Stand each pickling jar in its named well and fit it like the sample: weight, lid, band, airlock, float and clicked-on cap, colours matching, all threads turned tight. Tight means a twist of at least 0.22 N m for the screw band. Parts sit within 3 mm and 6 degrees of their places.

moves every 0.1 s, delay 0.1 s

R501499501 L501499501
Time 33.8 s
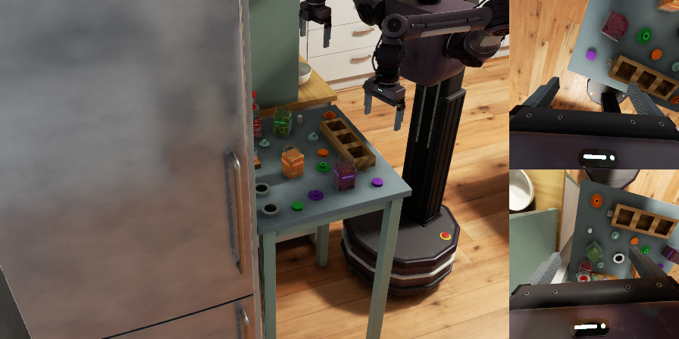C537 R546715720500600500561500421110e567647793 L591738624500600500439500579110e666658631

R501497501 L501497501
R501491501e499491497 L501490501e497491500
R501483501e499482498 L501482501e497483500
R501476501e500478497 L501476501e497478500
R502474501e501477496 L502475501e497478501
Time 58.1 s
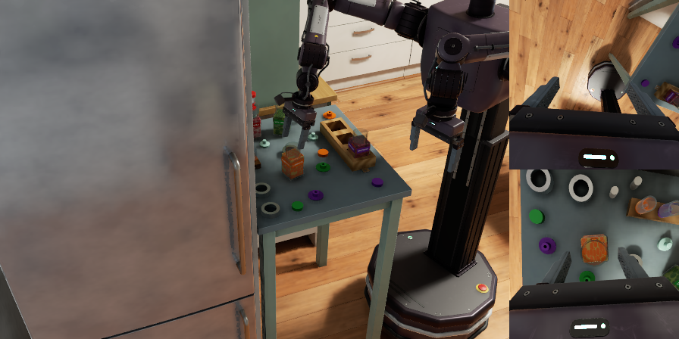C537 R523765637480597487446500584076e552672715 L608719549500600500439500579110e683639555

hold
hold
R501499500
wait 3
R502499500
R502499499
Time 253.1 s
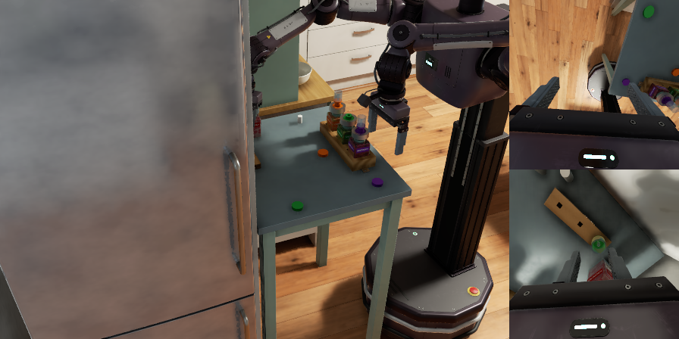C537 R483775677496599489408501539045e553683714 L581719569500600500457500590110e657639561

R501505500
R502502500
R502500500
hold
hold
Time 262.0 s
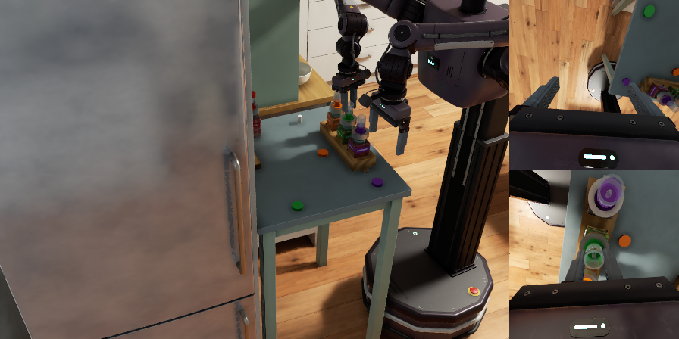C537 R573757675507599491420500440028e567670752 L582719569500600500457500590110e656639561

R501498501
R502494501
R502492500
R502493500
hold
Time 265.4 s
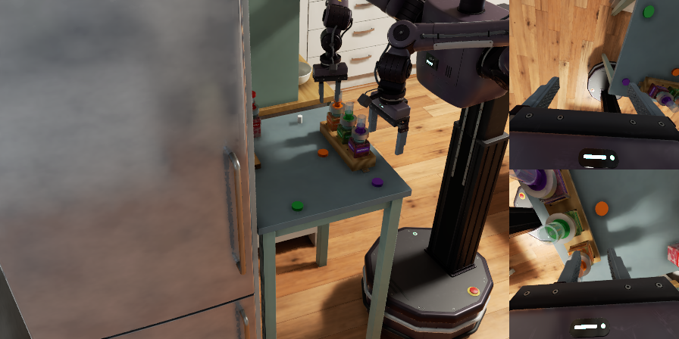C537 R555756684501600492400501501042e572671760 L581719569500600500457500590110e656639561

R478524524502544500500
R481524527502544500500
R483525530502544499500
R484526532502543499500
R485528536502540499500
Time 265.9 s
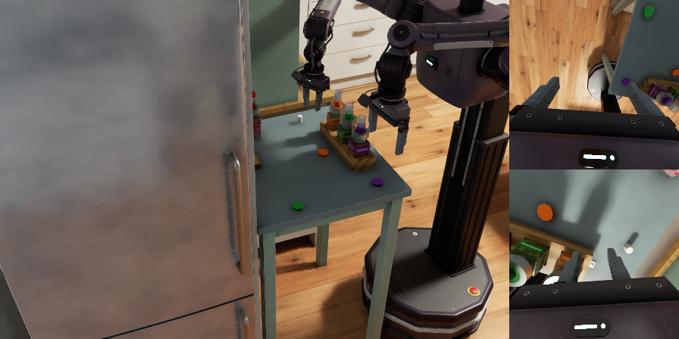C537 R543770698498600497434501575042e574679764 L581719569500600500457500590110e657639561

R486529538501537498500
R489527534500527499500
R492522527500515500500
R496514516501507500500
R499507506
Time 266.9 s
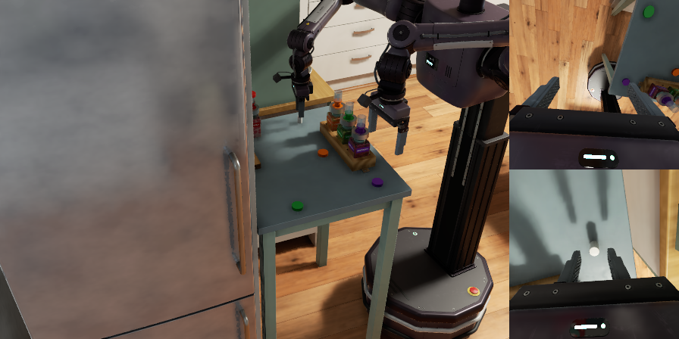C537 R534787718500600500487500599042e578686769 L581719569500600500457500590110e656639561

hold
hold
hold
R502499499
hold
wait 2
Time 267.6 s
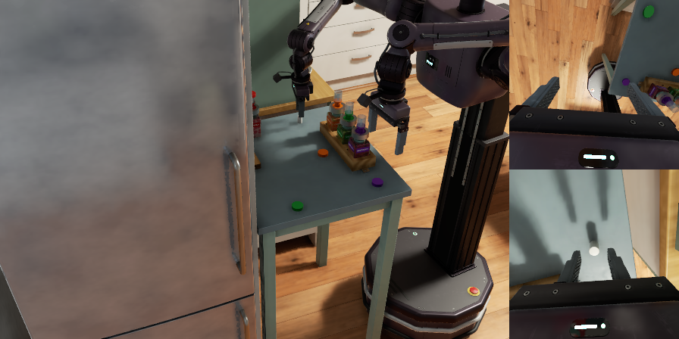C537 R535787718500600500487500599042e578686769 L581719569500600500457500590110e656639561

R501502499500500500491
R501506499
R502508500e496505497
R502507500e498505499
R501505500e497504498
R500502499e497504499
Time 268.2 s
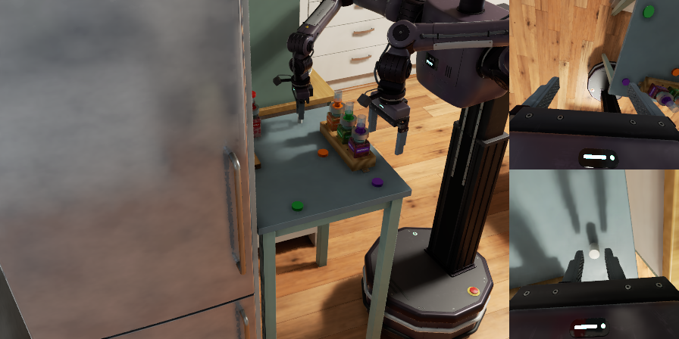C537 R535791718501600500487500599033e577688769 L581719569500600500457500590110e656639561

Re498502499
R502500500
hold
hold
R501498500500500501481
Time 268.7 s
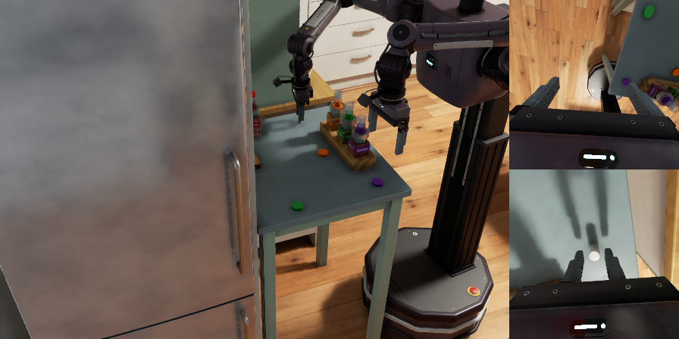C537 R535792718501600500487500599033e577689769 L581719569500600500457500590110e656639561

hold
R501499499
hold
hold
hold
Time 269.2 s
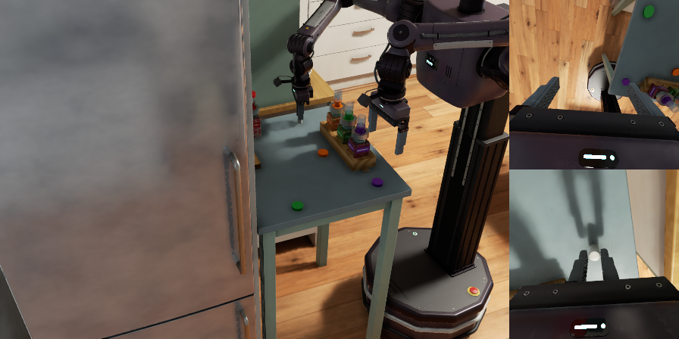C537 R534792718500600500487500599018e577689769 L581719569500600500457500590110e656639561

R501497500
R502488500500499500500
R502477498500497500496
R504465495500494500500
R506455490500491500500
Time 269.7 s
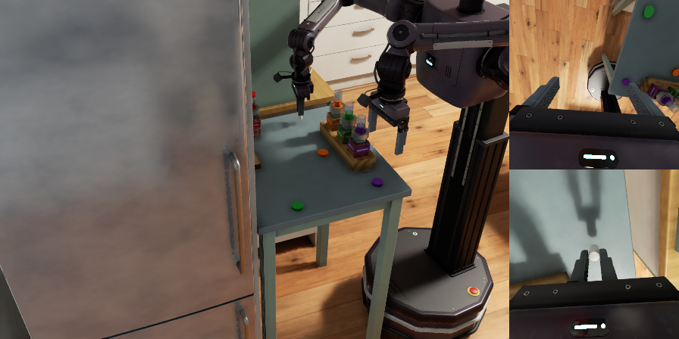C537 R535785718500600500484500599017e579688770 L581719569500600500457500590110e656639561

R510452483500487499500
R513454475500484499500e491485490
R517458469501483499500e487476486
R521462467501483500500e487469482
R528463471500482500500e494467486
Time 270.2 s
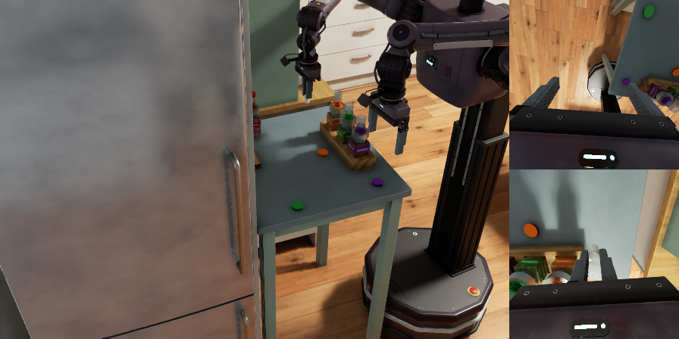C537 R541761705500600500458500591017e578682769 L581719569500600500457500590110e656639561

R535462476500482499500e500466490
R542462485500484499500e508466495
R546464492500487499500e514470500
R538476496500491499500e511481502
R525491497500495499500e504492501
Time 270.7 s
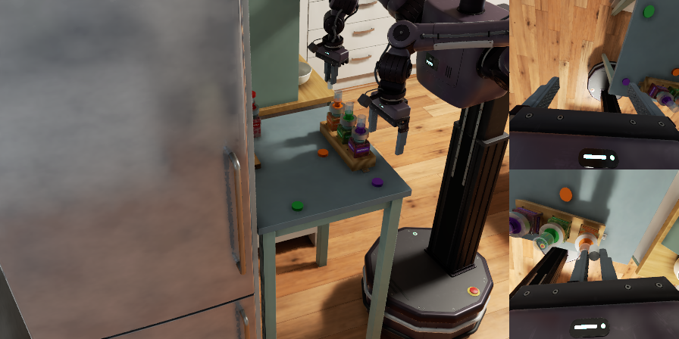C537 R561741696500600501434499575017e580664766 L582719569500600500457500590110e657639561

R514501498
R507504499
R503505499
R503505500
R503503500
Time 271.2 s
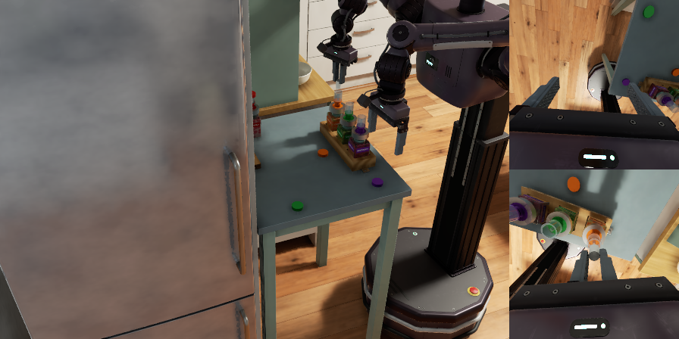C537 R566742695501600501432500573017e581663766 L581719569500600500457500590110e656639561

R502502500
hold
hold
hold
hold
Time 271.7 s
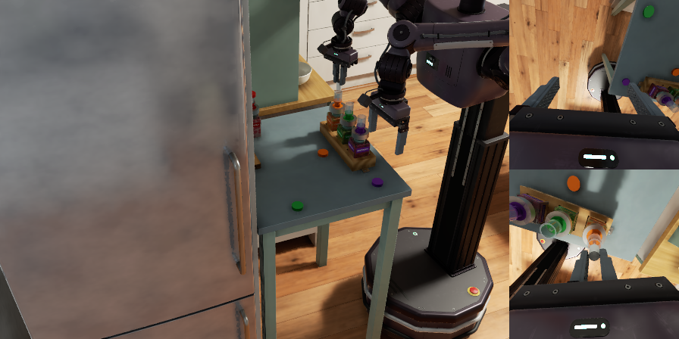C537 R566743695501600501432500573017e581664766 L581719569500600500457500590110e656639561

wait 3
R502500501
hold
hold
R501502500
R501505500
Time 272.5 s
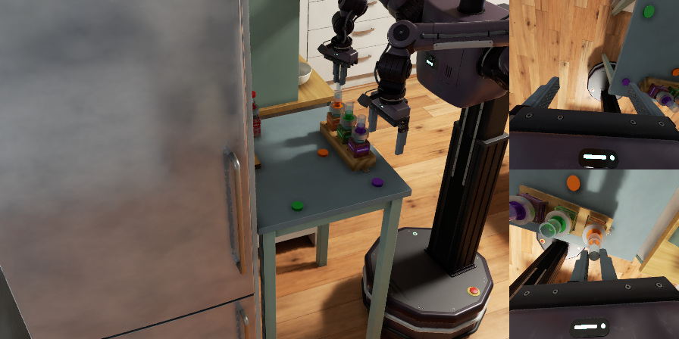C537 R566743696501600500432500573017e581664766 L581719569500600500457500590110e656639561

R501507500
R501508500
R501511500
R502513500
R502511500
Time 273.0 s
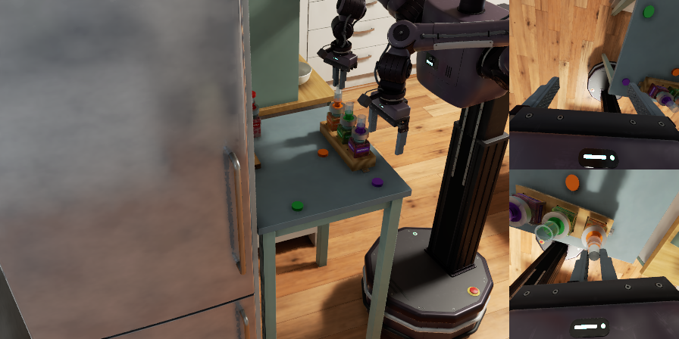C537 R566748695501600501432500573017e580665766 L581719569500600500457500590110e656639561

R501507500
hold
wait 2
R502499500500500500516
hold
hold
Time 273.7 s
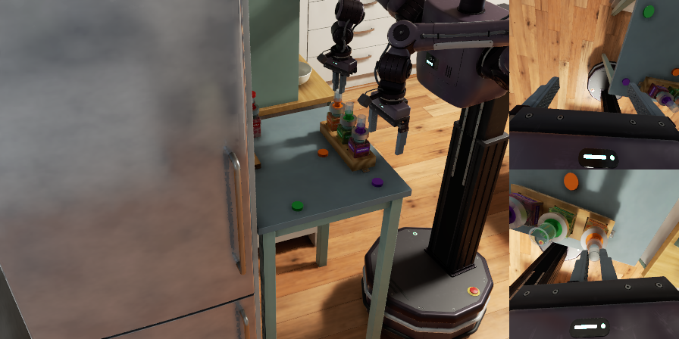C537 R566751695501600501432500573017e579666765 L581719569500600500457500590110e656639561

hold
hold
hold
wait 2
R500497500
R500494499
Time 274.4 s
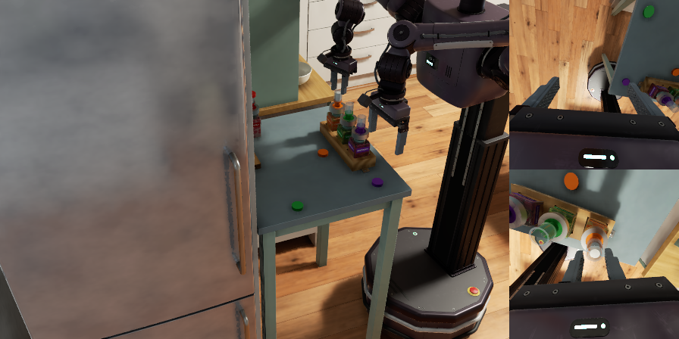C537 R566751695501600501432500573033e579666765 L581719569500600500457500590110e656639561

R499494498
R495497495499500501500
R483501485499501502500e490487483
R470506474498502502500e482482468
R460512465497502503500e476489463
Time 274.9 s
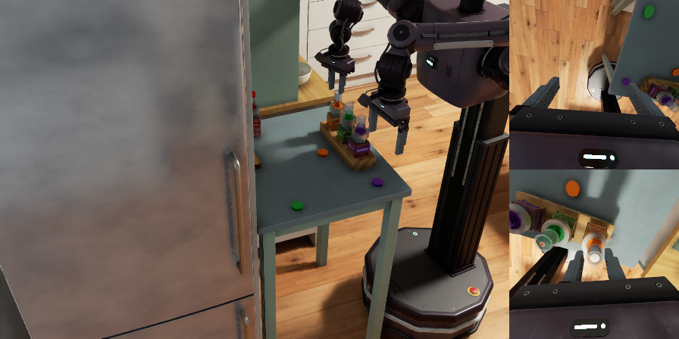C537 R562750692499600499432500573033e578663762 L582719569500600500457500590110e656639561

R455516461496503504500e473502463
R453519459495504506500e473512465
R453519460495505507500e475516466
R454519461494505507500e479513464
R454519460494505507500
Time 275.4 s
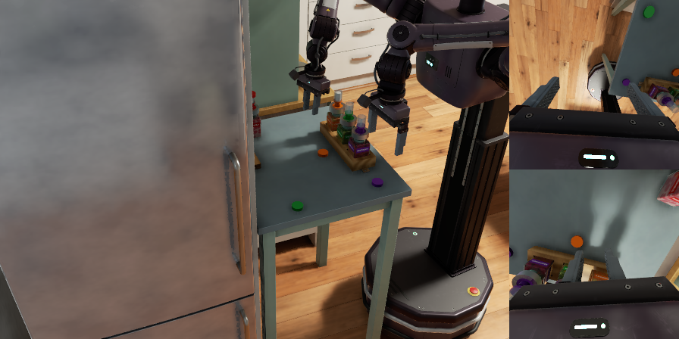C537 R538759671492599493437500578033e564664743 L581719569500600500457500590110e656639561

R453519460494505508500
R452519460495505508500
R452519460495504507500
R453519460495504506500
R454522462496504506500e495523451
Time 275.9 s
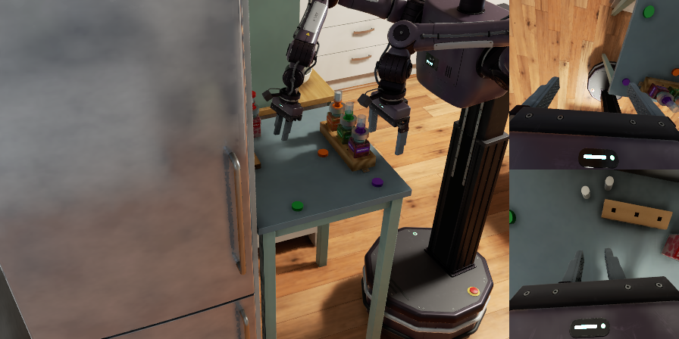C537 R511770650479597486444500583033e556672722 L581719569500600500457500590110e657639561

R458524465497503505500
R468524473498502504500
R479522483
R490515493
R496509499
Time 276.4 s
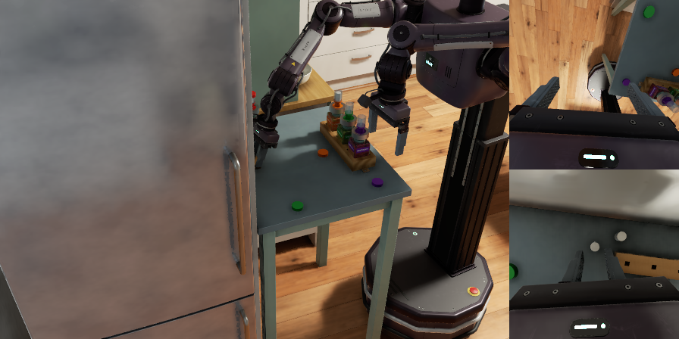C537 R491783633472594483448500585033e555685698 L581719569500600500457500590110e657639561

R500504501
R501502502
hold
hold
hold
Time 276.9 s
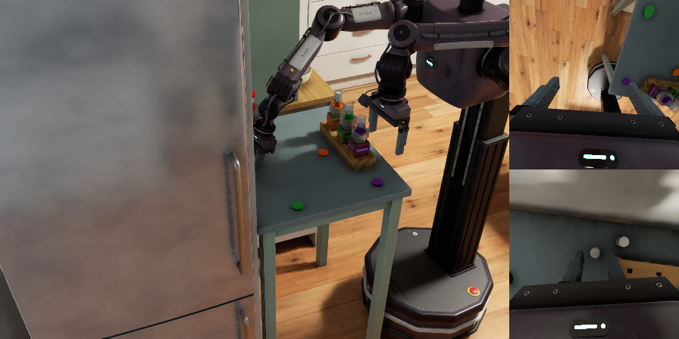C537 R490786632471594482448500585033e555688696 L582719569500600500457500590110e657639561

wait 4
R501499502
hold
hold
hold
R502503501
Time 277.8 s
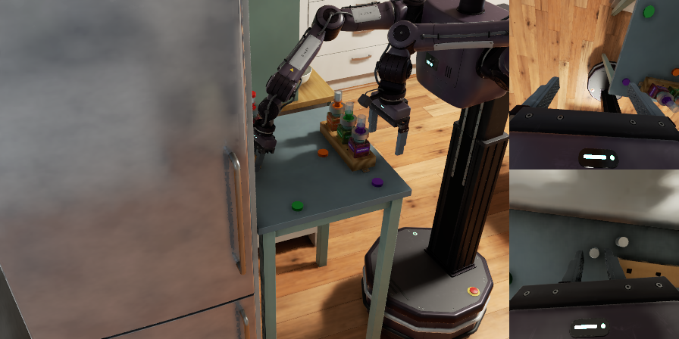C537 R490786632471594482448500585033e555688697 L581719569500600500457500590110e657639561

R502508501
R501510501
R500509501
R502507501
R502503501
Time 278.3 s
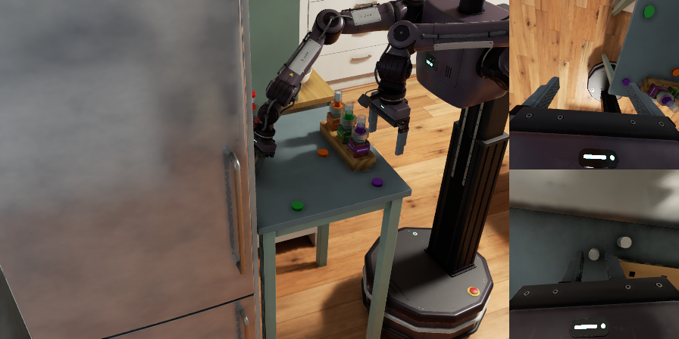C537 R490791632471594482448500585033e555691696 L581719569500600500457500590110e657639561

R501500501
hold
hold
hold
R502499501500500500481
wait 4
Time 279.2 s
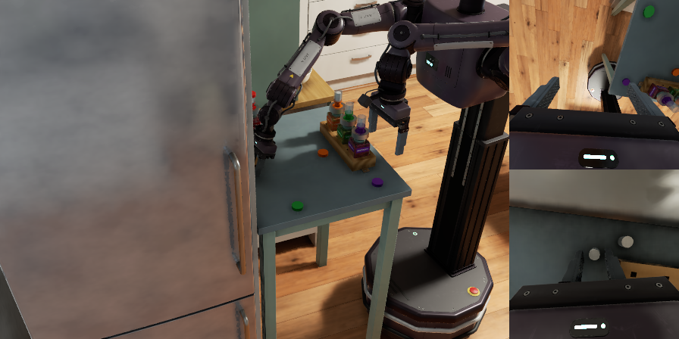C537 R490792632471594482448500585033e555691695 L581719569500600500457500590110e657639561

hold
R501496501
R502492501500499500496
R508486503499497500500
R516481505499495500500
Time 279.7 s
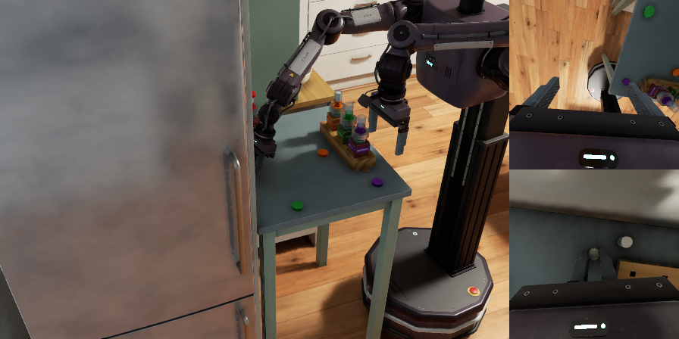C537 R490790632471594482447500585017e555690696 L581719569500600500457500590110e657639561

R527475508500490500500
R541471511501484500500
R549469512500479500500
R552470512500476499500
R552471512500473499500
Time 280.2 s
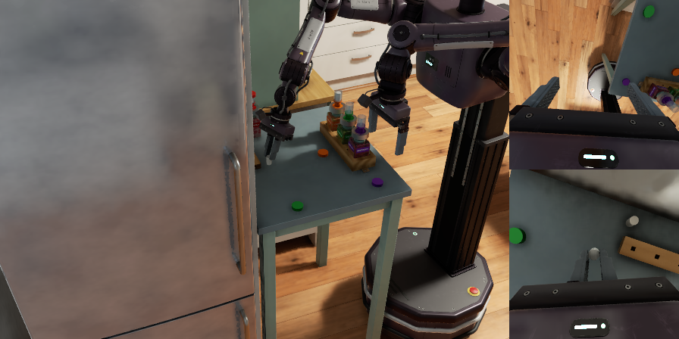C537 R507777636476594476429500570017e554677713 L582719569500600500457500590110e657639561

R551473512500471500500
R551473513501470499500
R551473513501469499500
R552472512500469499500e510491526
R552472513500470499500e509496524
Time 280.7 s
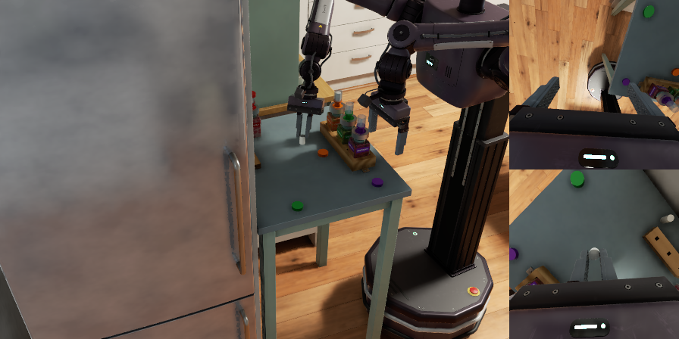C537 R534761642492594467403500524017e559666732 L581719569500600500457500590110e657639561

R552472514501472500500e510492519
R552472514501473500500e511488515
R553472514501475499500e511488514
R554473514501479499500e511490513
R550480512500484499500e509493511
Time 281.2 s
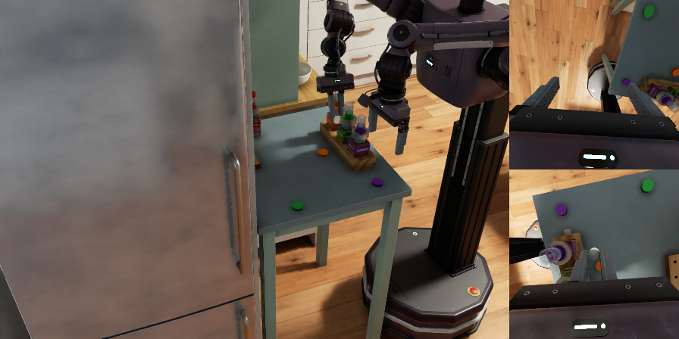C537 R563746649509594468404499473017e566661744 L581719569500600500457500590110e657639561

R540491511500491499500
R527499507500496499500
R513503503
R505504501
R502504501
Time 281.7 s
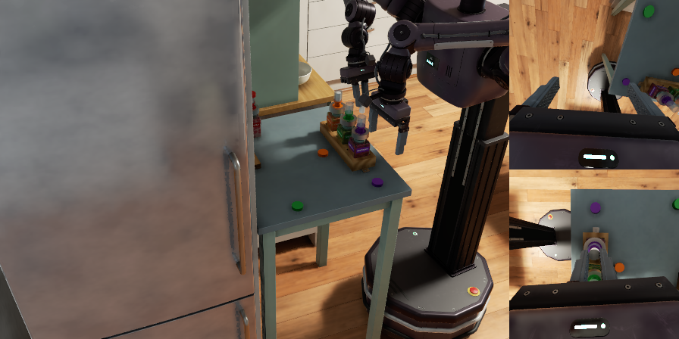C537 R580741654514594470410500457017e569660749 L582719569500600500457500590110e656639561

R502502501
R502501501
hold
hold
hold
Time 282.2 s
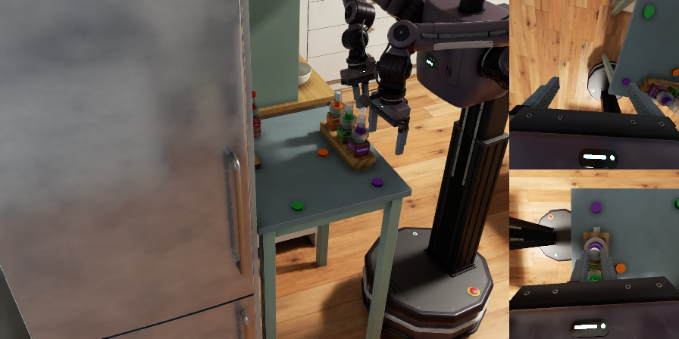C537 R581743654515594470409500458017e569660749 L581719569500600500457500590110e656639561

hold
hold
R501500500
R501500499
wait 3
R501502501
